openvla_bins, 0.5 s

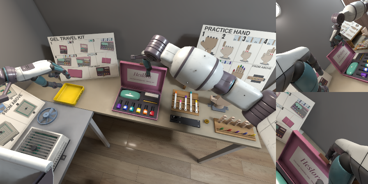R 49 -130 780, 1 61 79, -7 -79 61, 34, tips 23 20 139, 23 96 141, 9 54 93. L -358 -55 627, 31 29 90, -66 75 -1, 19, tips 21 -30 153, 23 -85 155, 8 -54 93. Base. Head 13 54. Camera 742, 0 -58 -81

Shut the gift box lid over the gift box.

104 188 95 183 124 129 73 128 128 128 128 128 128 128 128 128 128 128 128 128 128 128 40 128 128 128 128 128 128 128 128 128 128 128 128 128 128
